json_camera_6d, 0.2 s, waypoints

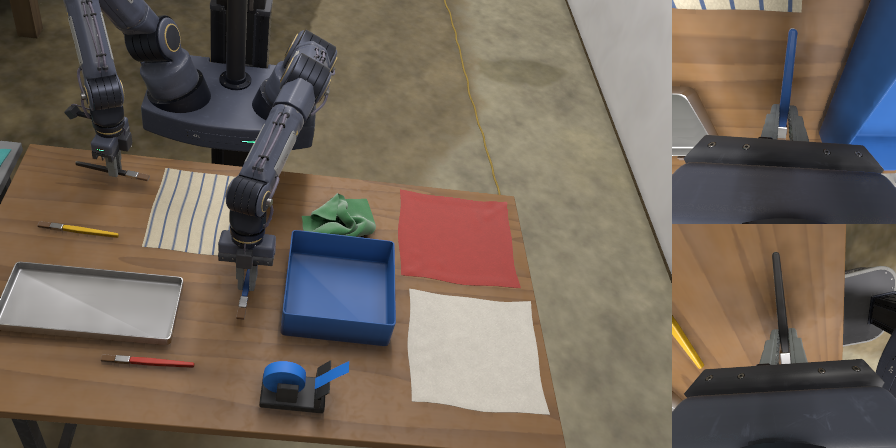R -526 -132 1698, -12 68 73, 16 -71 69, 13. L -189 126 1507, -9 80 59, 99 10 1, 13. Base. Camera 1248, 12 -68 -73
{"right": {"position": [-0.526, -0.132, 1.698], "rotation": [-0.979, -0.202, 0.022, 0.162, -0.708, 0.687], "gripper": 0.013}, "left": {"position": [-0.189, 0.126, 1.507], "rotation": [0.052, -0.592, 0.805, 0.995, 0.102, 0.011], "gripper": 0.013}, "base": [0.000, 0.000, 0.000]}

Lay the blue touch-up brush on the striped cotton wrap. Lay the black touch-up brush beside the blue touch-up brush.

{"right": {"position": [-0.510, -0.136, 1.682], "rotation": [-0.982, -0.189, 0.010, 0.145, -0.712, 0.687], "gripper": 0.009}, "left": {"position": [-0.186, 0.104, 1.495], "rotation": [0.113, -0.592, 0.798, 0.989, 0.148, -0.030], "gripper": 0.009}, "base": [0.000, 0.000, 0.001]}
